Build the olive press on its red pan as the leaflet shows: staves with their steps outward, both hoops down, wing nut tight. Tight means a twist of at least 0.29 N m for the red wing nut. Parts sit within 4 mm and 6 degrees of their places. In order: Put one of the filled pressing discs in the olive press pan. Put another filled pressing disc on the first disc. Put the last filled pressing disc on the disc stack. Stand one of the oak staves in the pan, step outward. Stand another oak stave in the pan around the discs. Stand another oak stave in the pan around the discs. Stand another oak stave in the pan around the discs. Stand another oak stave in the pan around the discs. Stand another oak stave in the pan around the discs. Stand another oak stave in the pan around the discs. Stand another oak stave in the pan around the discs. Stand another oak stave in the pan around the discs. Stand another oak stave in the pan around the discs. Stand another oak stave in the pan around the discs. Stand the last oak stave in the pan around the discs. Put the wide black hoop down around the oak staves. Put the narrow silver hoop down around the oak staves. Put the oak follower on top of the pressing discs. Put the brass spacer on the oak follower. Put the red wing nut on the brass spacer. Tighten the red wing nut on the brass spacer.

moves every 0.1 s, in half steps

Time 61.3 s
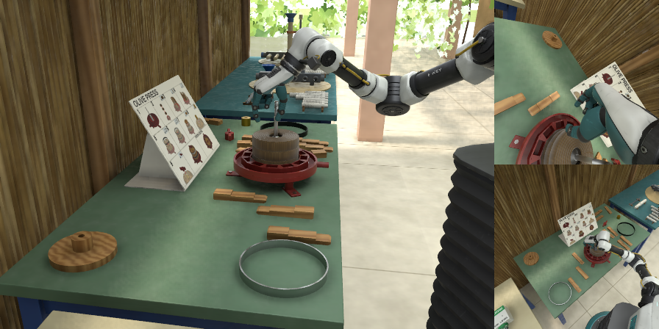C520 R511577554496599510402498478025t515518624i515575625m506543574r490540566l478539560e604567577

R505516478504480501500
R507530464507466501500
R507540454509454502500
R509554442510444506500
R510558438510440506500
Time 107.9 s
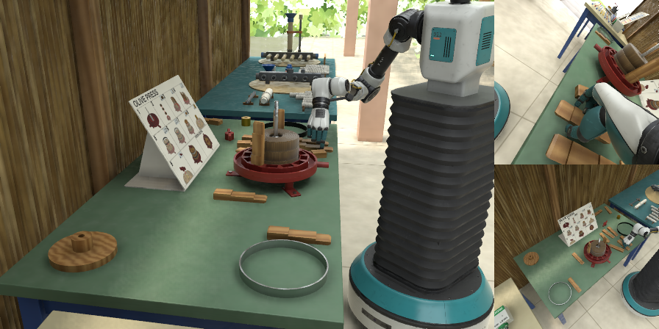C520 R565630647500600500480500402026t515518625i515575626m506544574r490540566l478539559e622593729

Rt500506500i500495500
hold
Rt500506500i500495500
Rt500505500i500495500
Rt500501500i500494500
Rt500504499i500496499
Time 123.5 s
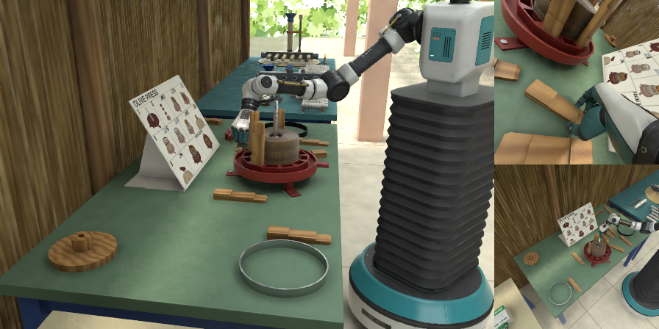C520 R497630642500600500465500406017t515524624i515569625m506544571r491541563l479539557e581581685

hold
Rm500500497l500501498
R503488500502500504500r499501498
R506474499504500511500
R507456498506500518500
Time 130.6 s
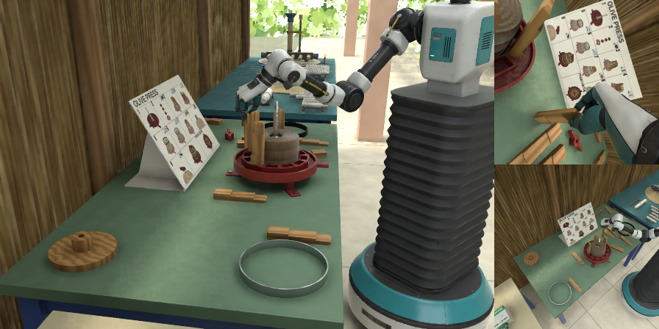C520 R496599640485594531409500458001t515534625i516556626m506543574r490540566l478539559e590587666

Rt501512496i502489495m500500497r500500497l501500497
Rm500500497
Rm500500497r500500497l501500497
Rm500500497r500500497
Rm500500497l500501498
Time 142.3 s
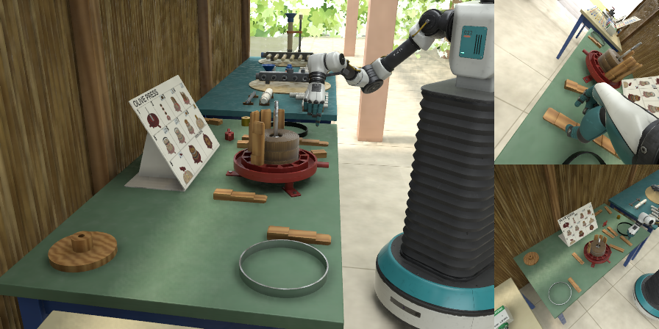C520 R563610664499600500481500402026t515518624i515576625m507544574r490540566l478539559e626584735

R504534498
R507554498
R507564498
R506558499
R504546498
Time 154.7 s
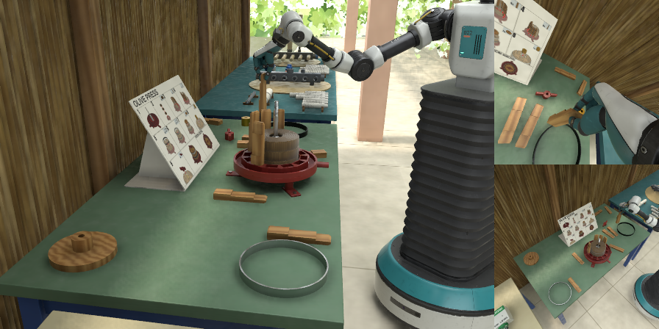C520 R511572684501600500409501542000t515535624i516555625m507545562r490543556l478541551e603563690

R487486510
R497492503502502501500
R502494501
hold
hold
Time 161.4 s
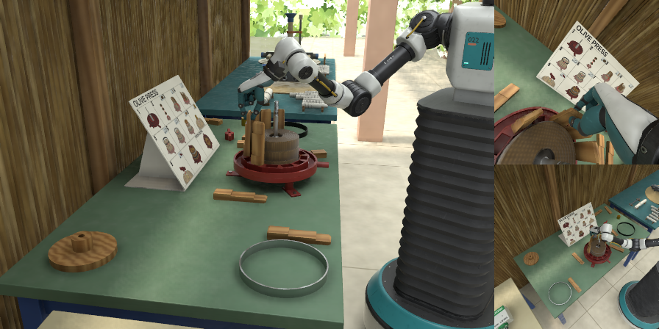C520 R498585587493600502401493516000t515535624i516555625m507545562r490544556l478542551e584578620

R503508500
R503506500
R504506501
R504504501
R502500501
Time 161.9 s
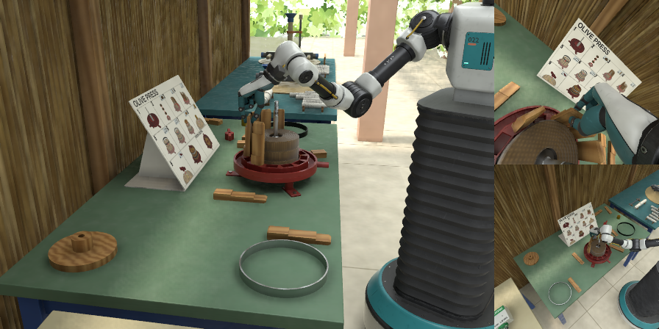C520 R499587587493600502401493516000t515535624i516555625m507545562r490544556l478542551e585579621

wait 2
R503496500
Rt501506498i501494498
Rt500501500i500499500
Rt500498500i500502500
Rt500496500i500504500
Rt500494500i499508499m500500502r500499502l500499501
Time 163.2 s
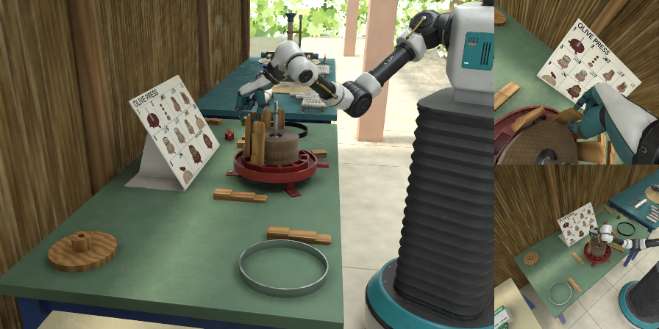C520 R499586587493600502401493516010t515529624i515565625m507544569r490541563l478540557e585579621

R503452497500498500500t500489501i500510501r500500502l501500502
R503446490500492500500r500500502l501499502
R506450477500482500500t500491500i500508500m499500502r500500502l500500501
R510462456500470497500m499500503l500500501
R512470439500456497500
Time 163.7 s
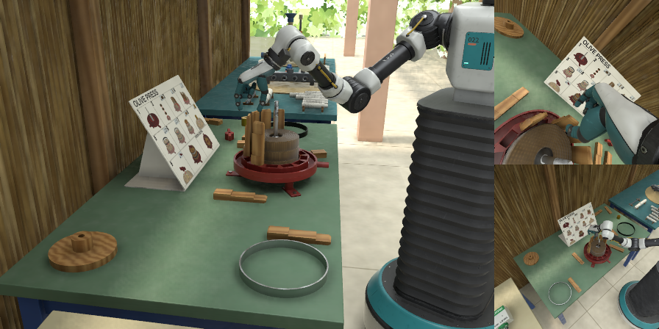C520 R499576580495600501400495500026t515518624i515575625m506544573r490541566l478539559e583574617

R515472426500444497500
R521474421500436497500
R534482425500430497500
R549498439500428497500
R562514458500430497500
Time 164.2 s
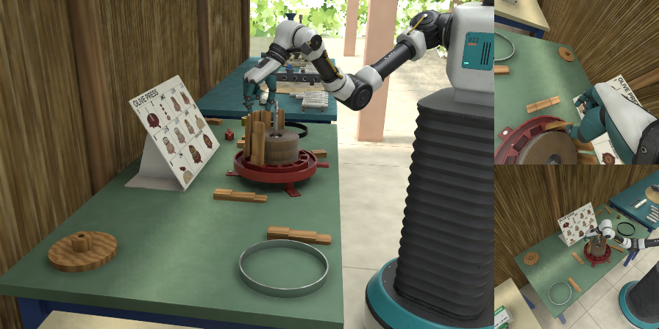C520 R507573562497600499417497445026t515518624i515575625m506544574r490541566l478539559e582571612

R573528475501432498500
R581538490501436498500
R582542498501440496500
R572538501501450496500
R556528502501462498500
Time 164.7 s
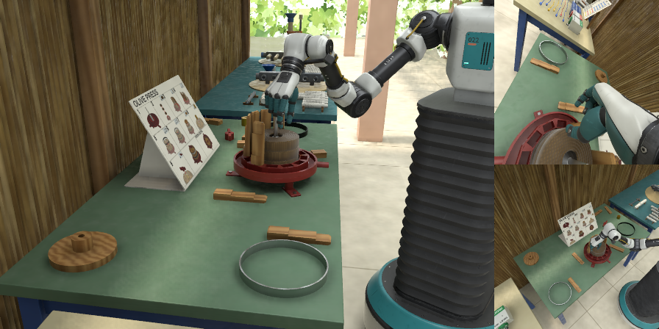C520 R525582560499600500454499411026t515518624i515575625m506544574r490541566l478539559e585580622

R538520501501474498500
R522510502501486498500
R512502502500494497500
hold
hold
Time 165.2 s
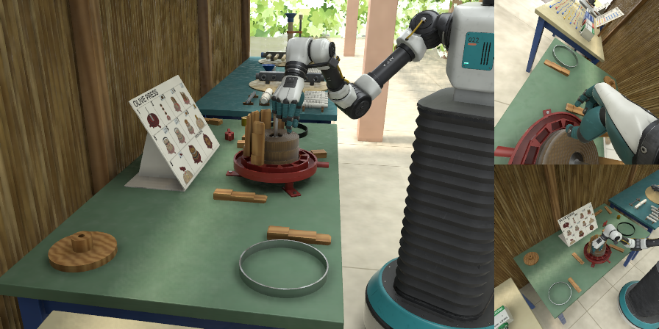C520 R529585560500600500463500407026t515518624i515575625m506544574r490541566l478539559e586582625

hold
B502501502
B508504506
B517508513
R501498493 B526512520
R498500490502500501500 B534516526
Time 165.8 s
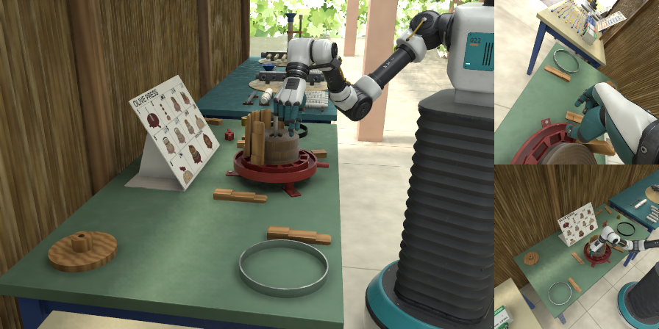C520 R530584548500600499466499406026t515518624i515575625m506544574r490541566l478539559e584582614

B540519531
R501500496 B542520533
B542520533
B540519531
B536517528
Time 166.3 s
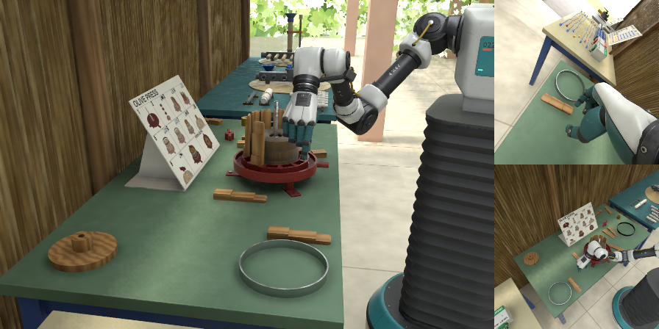C520 R533585505500600500477500403026t515518624i515575625m506544574r490541566l478539559e580582579

B530514524
B521510517
B512505509
hold
hold
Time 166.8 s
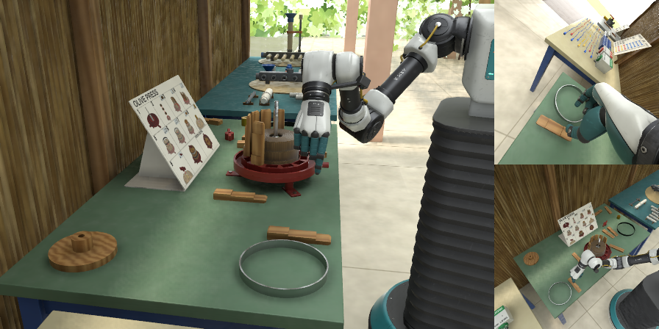C520 R537585487499600500483500402026t515518624i515575625m506544574r490541566l478539559e579582564

hold
hold
hold
hold
hold
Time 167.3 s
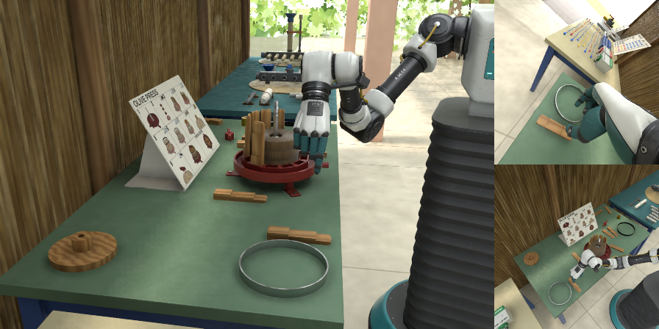C520 R537585487500600500483500402026t515518624i515575625m506544574r490541566l478539559e579582563

hold
R503510503
R503528500
R506554499
R506570499
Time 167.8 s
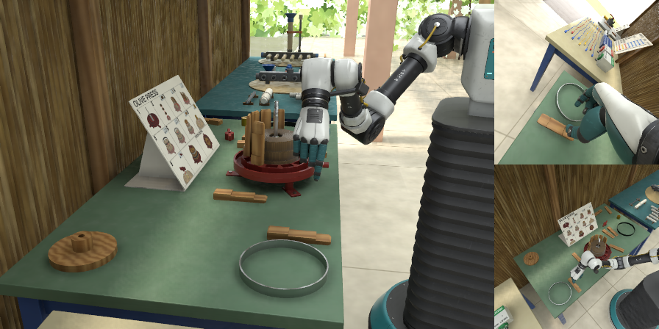C520 R537591487500600500483500402026t515518624i515575625m506544574r490541566l478539559e581584564

R504578501
R504574501
R504560501
R504540501500500500500
R503520500
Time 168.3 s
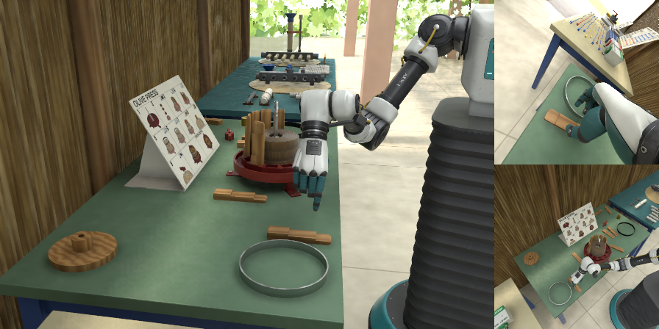C520 R537608487500600500483500402026t515518624i515575625m506544574r490541566l478539559e586590568

R503510500
hold
hold
hold
R502514501
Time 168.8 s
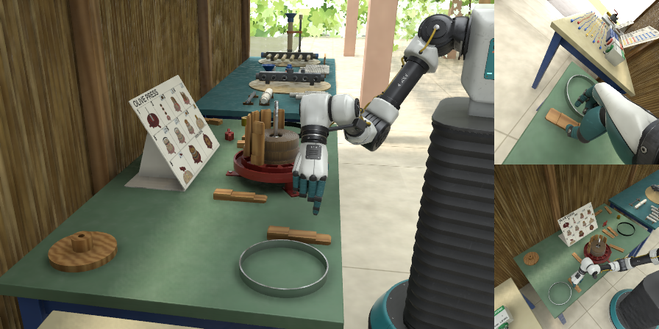C520 R538610487500600500482500402026t515518624i515575625m506544574r490541566l478539559e586590569

R501536498
R500558497
R500562497
R500558500
R502546501
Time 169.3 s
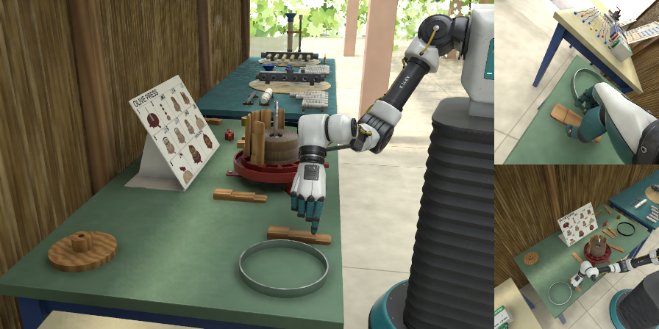C520 R537623486500600500483500402026t515518624i515575625m506544574r490541566l478539559e590593569

R503534500
R503526500
R503514500
hold
hold
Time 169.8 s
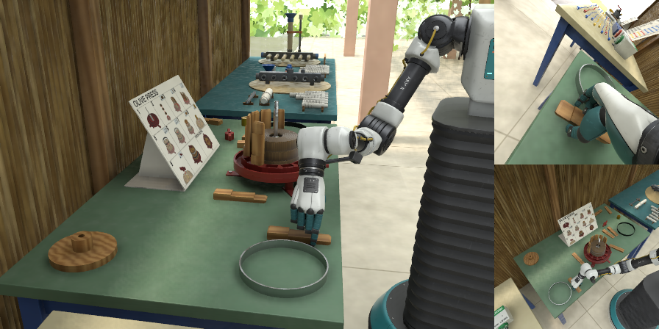C520 R537630486500600500483500402026t515518624i515575625m506544574r490541566l478539559e591594569

Rt500506500i499496500
R502496501
Ri500495500
Rt500504500i500495500
Ri500495500
Rt500499500i500499500
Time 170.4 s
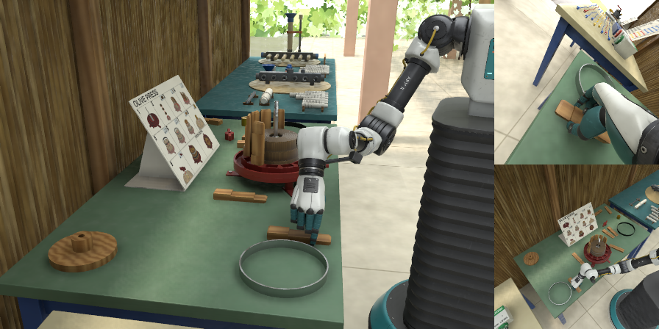C520 R537630486500600500483500402019t515523624i515571626m506544574r490541566l478539559e591594569

Rt501503499i501495499m500500499r500500498l501500499
Rm500500497r500500497l501500497
Rt500506499i500495499
Rm500500497r500500497l500500497
Rm500500497r500500497
Rl500501498
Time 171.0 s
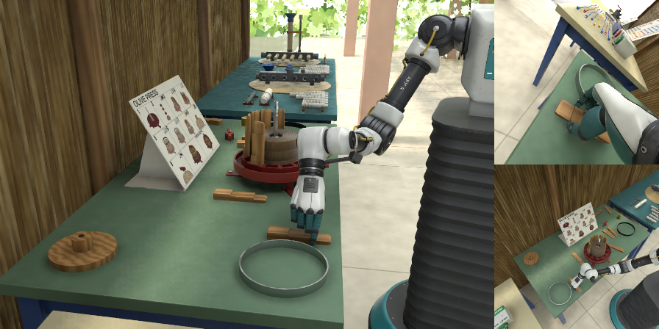C520 R537630486500600500482500402017t515524624i515570625m506544569r490540561l479539555e591594569

Rm500500498r500501498
hold
hold
hold
R501496498
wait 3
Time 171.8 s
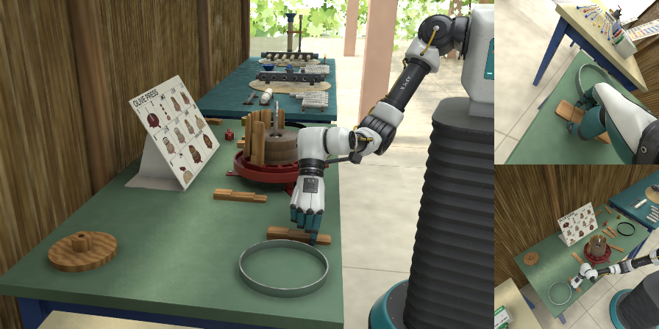C520 R537630486500600500482500402017t515524624i515570625m506544568r490541560l479540554e591594569

R502476501
R496456502
R487436503498500499500
R481428505
R468426507
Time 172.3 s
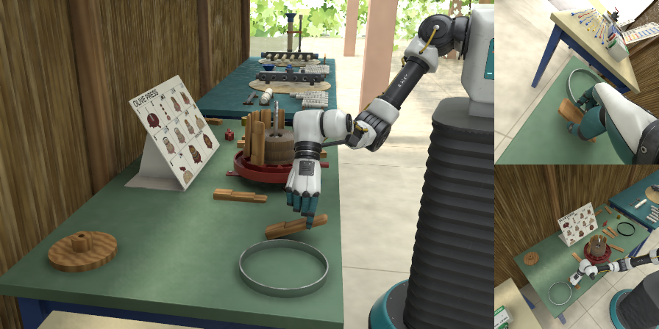C520 R533618487501600500482500402017t515525624i515570625m506544568r490541560l479540554e587591569

R460432508
R450440510
R443448512501500498500
R436458511
R433468512498500499500
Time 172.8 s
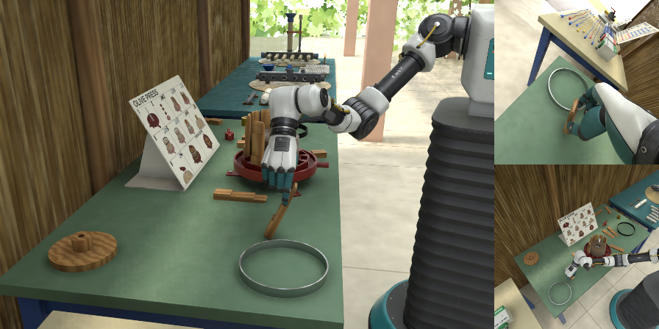C520 R519605489502600500483500402017t515525624i515570625m506544568r490541560l479540554e577580566

R441478511498500499500
R451484511498500496500
R471490507497500487500
R486492504495500478500
R499494502495500475500
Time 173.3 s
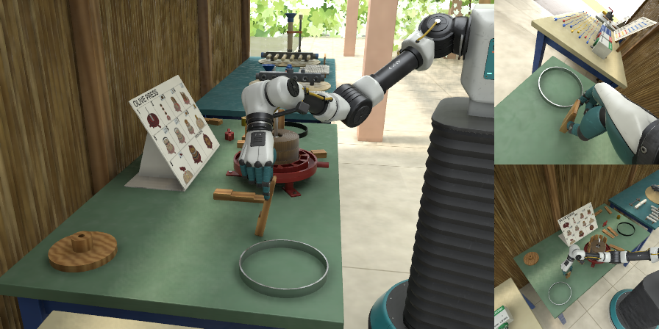C520 R510603491514599497483500401017t515525624i515570625m506544568r490541560l479540554e570570562

R502494501495500478500
R502496501497500487500
R502496501499500494500
hold
hold
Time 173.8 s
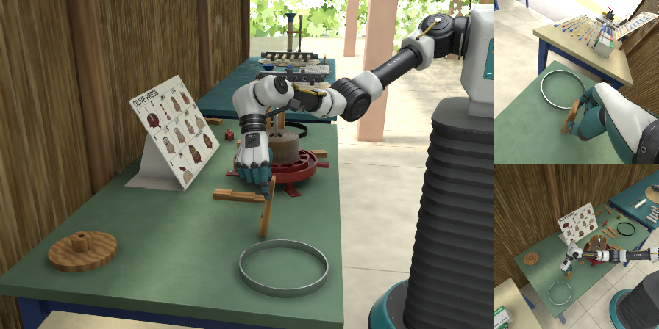C520 R510603491522597496483500401017t515525624i515570625m506544568r490541560l479540554e568565560

hold
hold
hold
R505496504
hold
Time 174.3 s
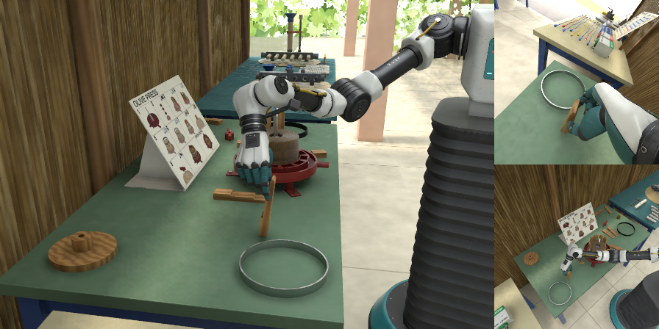C520 R510603491522597496483500401017t515525624i515570625m506544568r490541560l479540554e568565560

hold
hold
R502494501498500493500t501506499i501493499
R499496502496500483500t501511498i502489498m500501498r500501499l500501499
R496496502497500482500m500500497r500501498l500501498
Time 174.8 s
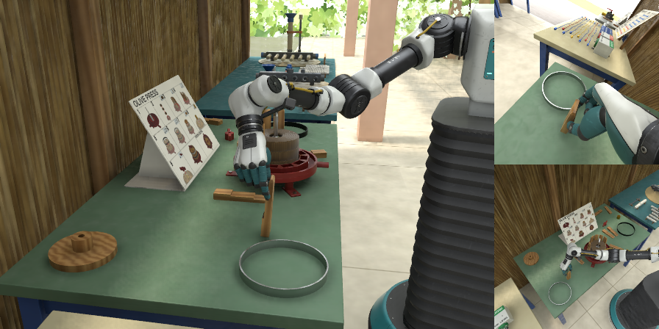C520 R509603491529596494483499401017t515525624i515569625m506544566r490542559l478541554e567563559

R500496503496500486500t501512497i501488497r500501497
R503500503498500493500m500501497l500501498
R505508504t501509498i501491498m500501499l500500499
Rt500503500i501497500r500500501l500500501
Rt500499500i501501500m500499502
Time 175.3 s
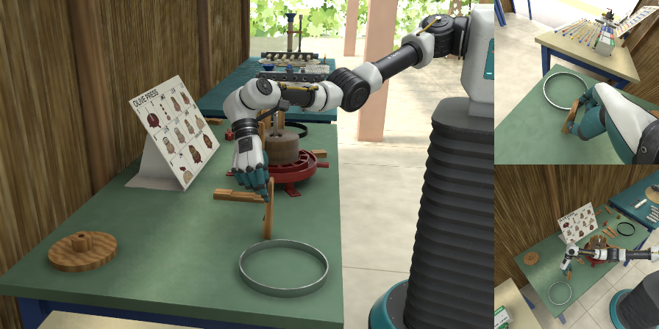C520 R509605491533594493483499401018t515524624i515570626m506545564r490542558l478541552e566557556

Rt500497500i501503500
Rt500495500i500505500
Rt500495500i500505500m500500504r500498503l501498503
Rm500500506r500498504l500499503
Rm500500506r500499502l500500503
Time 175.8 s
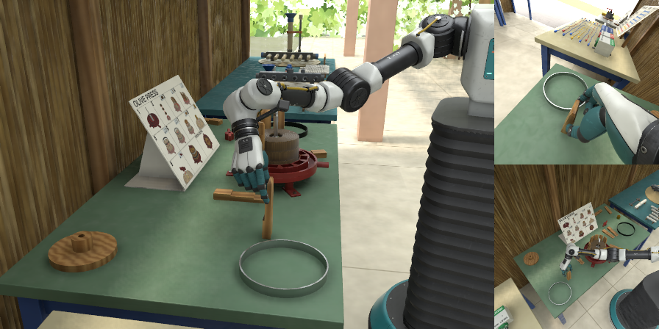C520 R509605491533594494483499401026t515519624i516576626m506544570r490540561l478540556e566558556

R506492502t500495500i499504500m500500505r500500502l500500503
R510482501501500506500t500496500r500500502l500500502
R513470500502502510500
R514470502504508511500i500501500m500500501r500500502l500500501
R514476502502516510500r500500502
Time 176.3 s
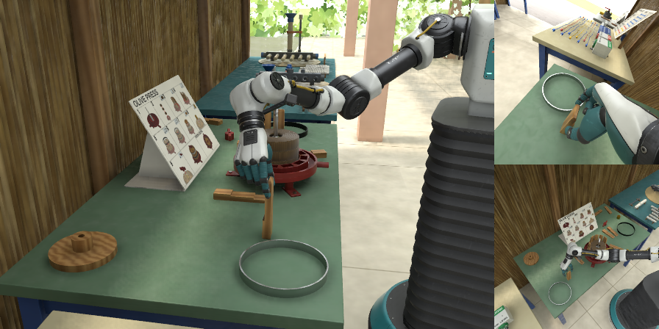C520 R511600491527596494479500402032t515515624i515579626m506544574r490540564l478540558e567564560

R512486502504530508500r500500502l501499502
R509492502504542508500l501499501
R506494502504548508500
R507496501504552508500
R506496499505556509500
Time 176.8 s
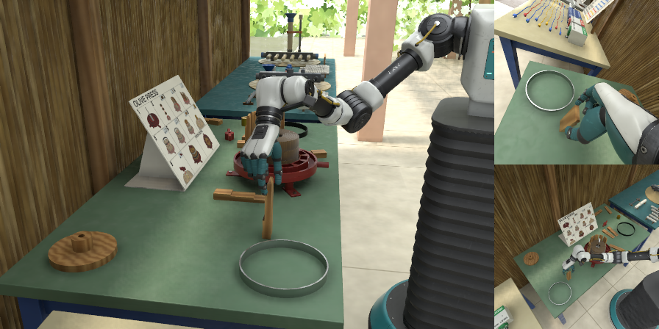C520 R512599491517598489444500417032t515515624i515579626m506544574r490540566l479539559e572576568

R506498499506560508500t500506500i500494500
R504496501508560506500t500512500i500488500
R504496501508560506500t500512500i500487500
R506496499510560506500t500501500i500497500
R506498499512562505500t501506499i501493498m500500498r500500499l500500499
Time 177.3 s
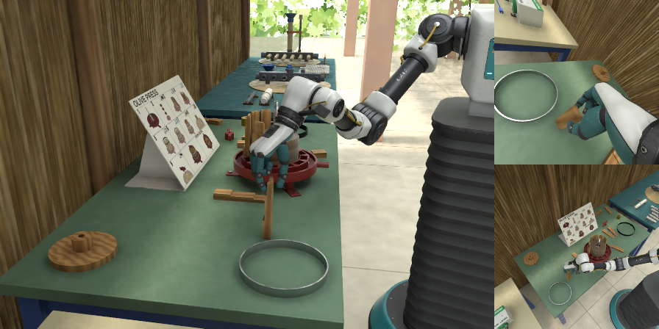C520 R512599491505599489409500458017t515524624i515568626m506544574r490540566l479539559e582583561

R504496498512566505500t500499500i500497500m501500500r500500501l500499500
R504496498515568504500t500505499i500493499m500500499r499500500l500500499
R504496498514564502500t501507498i501492498m500500497r500500497l500500498
R504496498513556500500t500501500i500499500m500500501r499500500l500500501
R503496500508540499500t500503500i500498500m500500501r500500499l501500500
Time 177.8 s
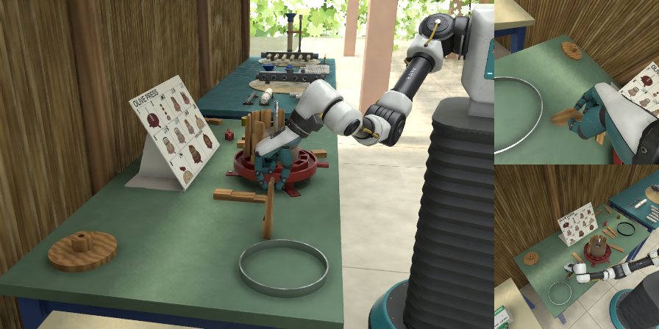C520 R512599491500600498400500510007t515530623i516561624m507543573r490540565l479539559e589579545

R503496500504524501500t499497501i499503501m500500502r500500502l500500501
R503496503503512500500t500503499i500496499m500500499r501500500l500500499
Rt500503501i500498501m500500501r500500501l500500501
Rt500503501
R503496500t500502501i500498501
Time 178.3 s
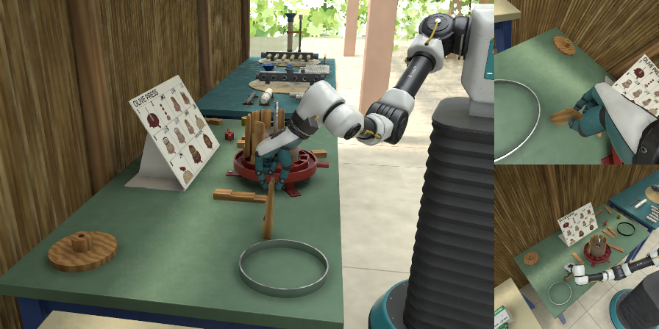C520 R512599491500600500402501518004t515532624i516559626m507543574r490540566l479539559e590577542

Rt500504500i501495500
Rt500505500i501494500
Rt500503500
Rt500504499i500495498
Rt500508497i501491496m500500497r500500498l500500498
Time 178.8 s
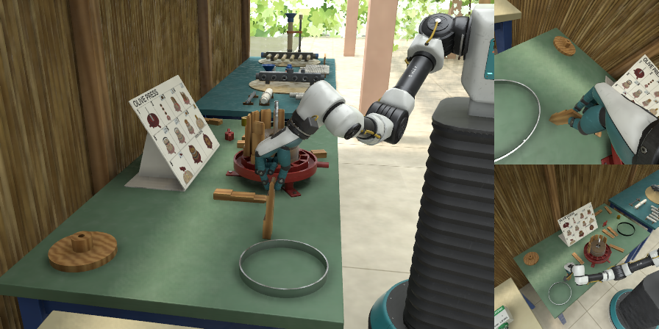C520 R512599491500600500402501517000t515534625i516555626m507543574r490540566l479539560e590576542

Rt501512495i502489495r500500497l501500497
Rt501512496m500500497
Rt502512496i502489496m500500497r500500497l501501497
Rm500500497r500500497
Rm500500497l500500498
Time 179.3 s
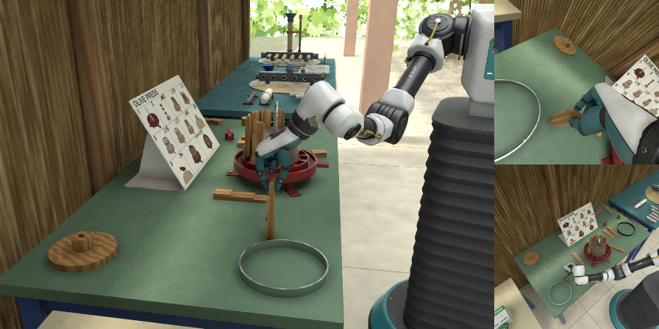C520 R512599491501600500402501517000t515535624i516555625m507544569r490540561l479540555e590577542

Ri502488496m500500497r500500497l500500498
R503488500
R503476500m500500497r500501497l500501498
R502456501
R501440506500498500500m500500497l500501498
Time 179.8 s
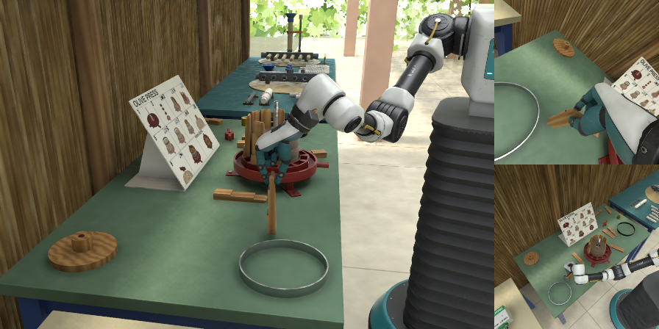C520 R512594491500600500401500517000t515535624i517555626m507544565r490541557l478541552e589575541

R494434510500490500500m500501498r500501499
R486442520502480501500
R473452535500468500500
R460454548500454500500r499501499l500501500
R454450555500446500500
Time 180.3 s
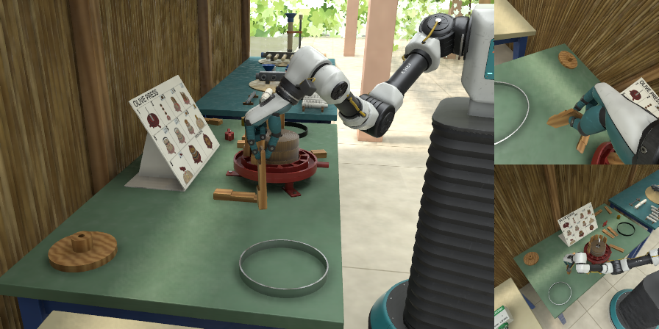C520 R505581498500600500400500490000t515535624i517555626m507545563r490542556l478542551e581573547

R454448555500444500500
R459452552499448502500
R464458543499456502500
R475468533499466502500
R484476523500478500500
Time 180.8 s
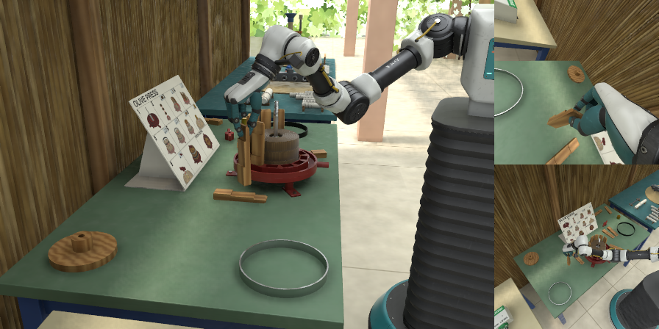C520 R495572509499600500411500454000t515535624i517555626m507545563r490542556l478542551e568568564

R493486512500488500500
R499490504
hold
hold
hold
B499500499
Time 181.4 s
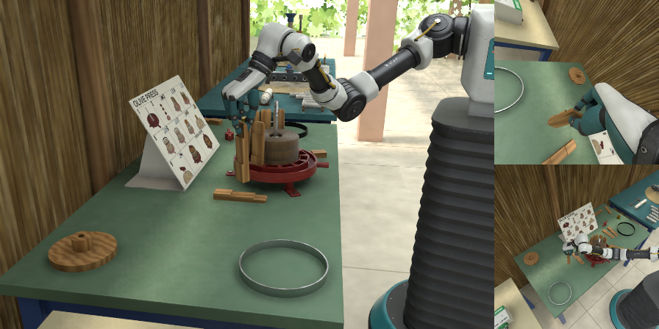C520 R494571510500600500413500451000t515535624i517555626m507545563r490542556l478542551e566567566

B493497490
B482492473
B471488457
R503492515497500500500 B464485448
B464485447
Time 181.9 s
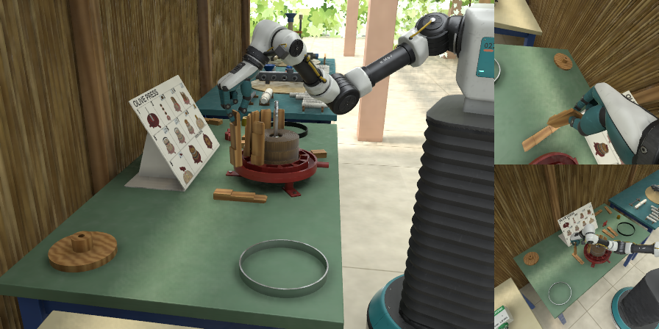C520 R489571544500600500408500461000t515535624i517555626m507545563r490542556l478542551e567567592

Rt503511497r500501500 B469487454
B479491469
B491497487
hold
hold
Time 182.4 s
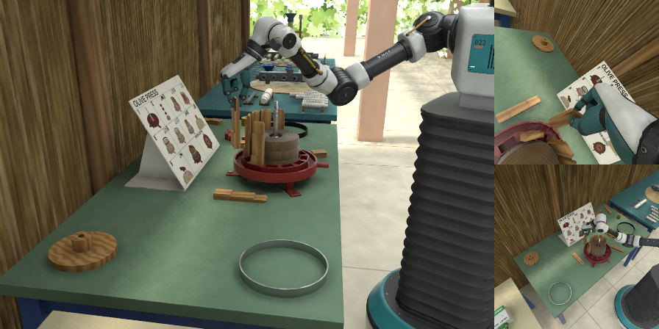C520 R489571572500600500405499470000t516535624i517555626m507545563r490543556l478542551e571567611

hold
hold
hold
hold
hold
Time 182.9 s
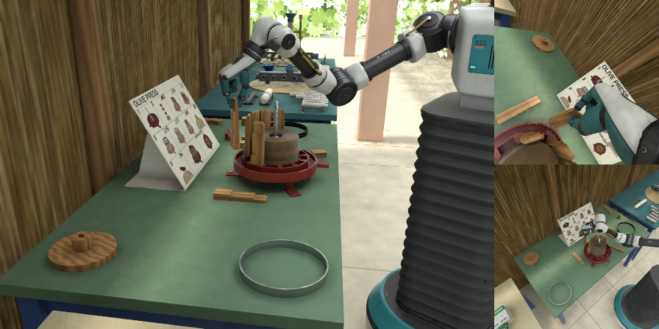C520 R488571572500600500405500470000t516535624i517555626m507545563r490543556l478542551e570567611

hold
hold
hold
hold
hold
